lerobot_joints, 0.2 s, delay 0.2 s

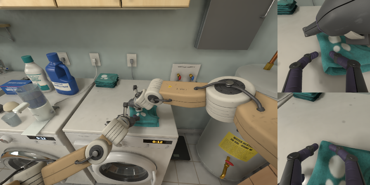R joints 93 -3 -110 60 -38 -20 -132, 620 14 41, 66 28 -69, 29 -95 -11, 26, tips 0 -22 146, 0 21 147. L joints 42 8 -67 97 24 -74 129, 533 22 34, 80 -17 -57, -19 -98 4, 27, tips 0 22 146, 0 -21 147. Torso joints 458. Base. Head -3 36. Camera 114 -4 493, 81 -4 -59, -5 -100 0
{"right_j1.pos": 92.9, "right_j2.pos": -2.9, "right_j3.pos": -110.4, "right_j4.pos": 60.2, "right_j5.pos": -37.6, "right_j6.pos": -19.9, "right_j7.pos": -132.3, "right_grip.pos": 20, "right_thumb_x.pos": 0.0, "right_thumb_y.pos": -21.6, "right_thumb_z.pos": 145.9, "right_index_x.pos": 0.0, "right_index_y.pos": 20.7, "right_index_z.pos": 146.5, "left_j1.pos": 42.4, "left_j2.pos": 7.9, "left_j3.pos": -67.3, "left_j4.pos": 97.4, "left_j5.pos": 23.5, "left_j6.pos": -73.9, "left_j7.pos": 128.8, "left_grip.pos": 21, "left_thumb_x.pos": 0.0, "left_thumb_y.pos": 21.9, "left_thumb_z.pos": 146.2, "left_index_x.pos": 0.0, "left_index_y.pos": -21.4, "left_index_z.pos": 146.5, "t1.pos": 457.9, "forward.pos": 0.0, "left.pos": 0.0, "turn_left.pos": 0.0, "pan.pos": -2.9, "tilt.pos": 35.6}

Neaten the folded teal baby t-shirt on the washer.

{"right_j1.pos": 97.4, "right_j2.pos": 2.5, "right_j3.pos": -107.4, "right_j4.pos": 66.0, "right_j5.pos": -42.2, "right_j6.pos": -17.4, "right_j7.pos": -129.8, "right_grip.pos": 20, "right_thumb_x.pos": 0.0, "right_thumb_y.pos": -21.8, "right_thumb_z.pos": 146.0, "right_index_x.pos": 0.0, "right_index_y.pos": 20.5, "right_index_z.pos": 146.6, "left_j1.pos": 46.3, "left_j2.pos": 6.3, "left_j3.pos": -69.0, "left_j4.pos": 101.0, "left_j5.pos": 24.9, "left_j6.pos": -81.0, "left_j7.pos": 128.5, "left_grip.pos": 21, "left_thumb_x.pos": 0.0, "left_thumb_y.pos": 21.6, "left_thumb_z.pos": 146.1, "left_index_x.pos": 0.0, "left_index_y.pos": -22.4, "left_index_z.pos": 147.0, "t1.pos": 457.9, "forward.pos": 0.1, "left.pos": 0.2, "turn_left.pos": 0.0, "pan.pos": -2.9, "tilt.pos": 35.6}
